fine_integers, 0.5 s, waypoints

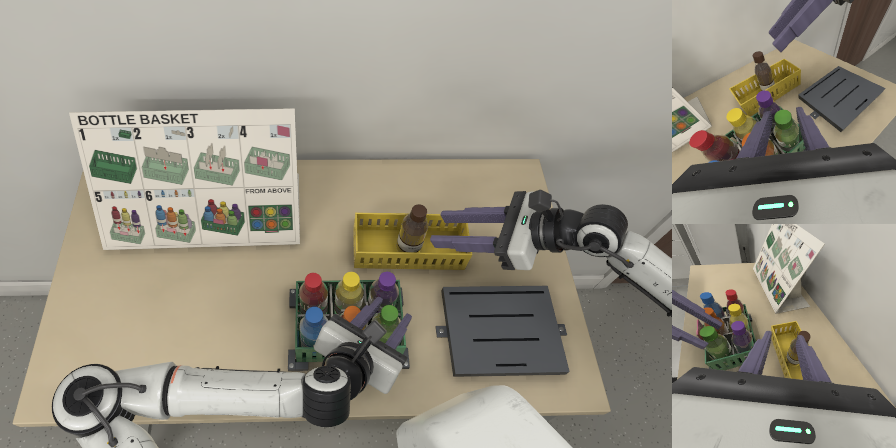R 556 -145 1007, 45 69 -57, 84 -55 0, 46. L 432 -28 951, 61 -53 -59, -66 -76 0, 46. Base. Camera 112 141 1812, 51 -10 -85, -15 -99 3
55566,-14522,100697,-21593,-11628,-11221,4637,43237,-2762,95097,23893,-8908,12103,4622,0,0,0

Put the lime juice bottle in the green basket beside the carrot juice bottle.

55562,-14520,100715,-21591,-11629,-11224,4637,43754,989,104796,22715,-10423,11659,4621,1,0,0
